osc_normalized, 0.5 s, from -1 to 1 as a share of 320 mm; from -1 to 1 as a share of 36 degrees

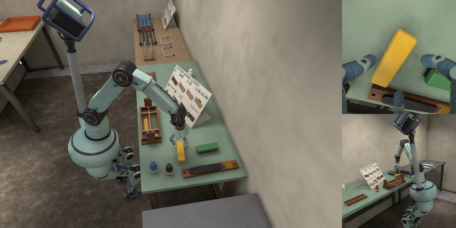R 373 -338 105, 6 -5 -100, 91 -41 8, 75, tips 0 -46 147, 39 23 147, -40 23 147. Base. Camera -24 -955 1139, 32 61 -73, 88 -47 -1

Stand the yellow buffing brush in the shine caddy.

[-0.002, -0.057, -0.154, 0.065, 0.079, 0.000, -0.06, 0.000, 0.000, 0.000, 0.000, 0.000, 0.000, 0.000, 0.000, 0.000, 0.000, 0.000, 0.000]
